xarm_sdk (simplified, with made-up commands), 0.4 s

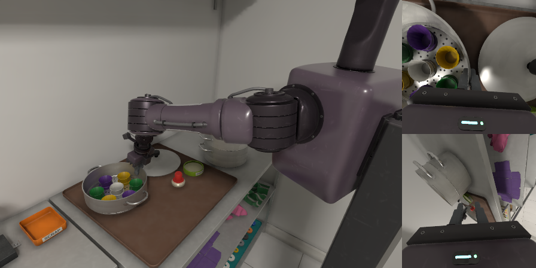R 359 -280 151, 62 58 -53, -71 12 -70, 28. L 639 308 50, 23 10 -97, 38 -92 0, 5. Base. Camera -195 572 676, 73 -51 -45, -55 -83 6
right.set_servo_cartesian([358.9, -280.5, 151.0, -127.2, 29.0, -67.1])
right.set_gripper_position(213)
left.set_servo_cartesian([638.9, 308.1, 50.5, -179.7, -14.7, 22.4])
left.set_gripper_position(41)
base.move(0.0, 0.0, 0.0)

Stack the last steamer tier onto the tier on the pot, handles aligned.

right.set_servo_cartesian([359.1, -280.5, 150.8, -127.2, 29.0, -67.1])
left.set_servo_cartesian([637.9, 307.7, 56.5, -179.8, -14.7, 22.3])
left.set_gripper_position(1)
